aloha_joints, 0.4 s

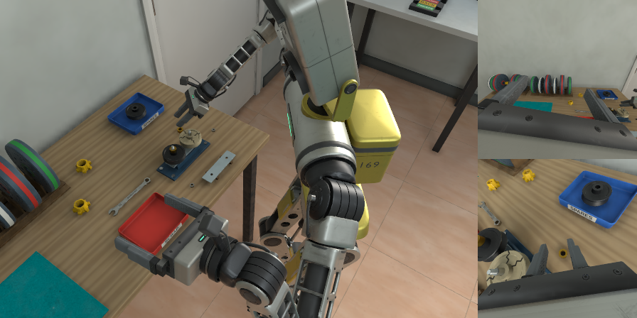R joints 9 85 -45 115 -155 21 56, 431 -365 66, 70 16 -70, 22 -98 0, 38. L joints 23 51 38 131 -91 75 -12, 393 307 500, 84 -53 -7, -53 -81 -24, 110. Torso joints 446. Base. Camera 257 646 1069, -2 -63 -77, -100 4 0
[0.410, 0.882, 0.657, 2.278, -1.580, 1.317, -0.201, 1.00, 0.151, 1.486, -0.788, 2.004, -2.710, 0.369, 0.975, 0.35, 0.446, 0.000, 0.000, 0.000]

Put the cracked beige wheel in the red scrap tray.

[0.411, 0.883, 0.656, 2.278, -1.580, 1.317, -0.200, 1.00, 0.164, 1.655, -0.731, 2.202, -2.385, 0.313, 0.655, 0.47, 0.446, 0.000, 0.000, 0.000]
